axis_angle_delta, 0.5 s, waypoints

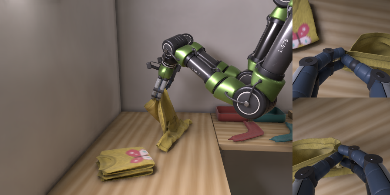R 601 -255 222, 36 -8 -93, -22 -97 0, 0, tips 0 -6 145, 12 3 147, -12 4 145. L 581 -37 221, 37 7 -93, 17 -98 0, 0, tips 0 9 144, 12 -3 146, -12 -1 145. Base. Camera 283 991 467, 31 -92 -23, -95 -31 -3

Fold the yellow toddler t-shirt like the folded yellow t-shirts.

right position: 0.0 0.0 5.5; gripper: 0.1; thumb: 0.0 2.8 -1.8; index: 0.0 -2.5 -1.4; middle: 0.0 -2.0 -1.1
left position: -0.1 0.0 5.5; gripper: 0.0; thumb: 0.0 -2.8 -1.7; index: 0.0 2.2 -1.3; middle: 0.0 1.9 -1.1
base: 0.0 0.0 0.0
